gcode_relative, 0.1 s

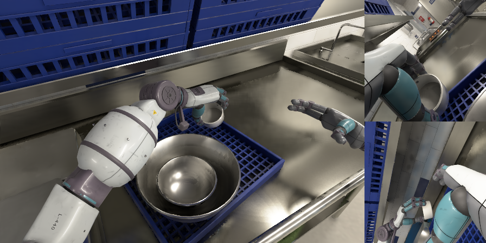R 609 205 225, -43 87 23, 88 46 -9, 119, tips 21 -44 130, 29 160 131, 6 161 131. L 621 508 187, 46 -12 -88, -64 64 -42, 77, tips 21 -8 154, 30 -107 155, 6 -105 155. Camera 18 406 630, 74 26 -62, 30 -95 -5

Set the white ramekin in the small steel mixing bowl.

T2 G91 G1 X-15.7 Y-0.5 Z8.9 A0.6 B2.0 C1.0 S62.7
